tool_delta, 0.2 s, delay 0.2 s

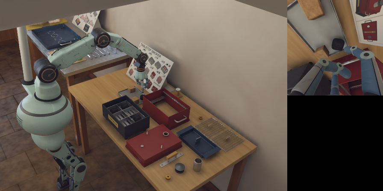R 8 1200 1782, 4 100 -6, 94 -6 -34, 54, tips 0 28 102, 31 18 147, -37 20 147. Base. Camera 1301, 1 58 82, 100 -2 0

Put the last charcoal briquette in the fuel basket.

R512495514498500551500i499499500m501500500 B500500500
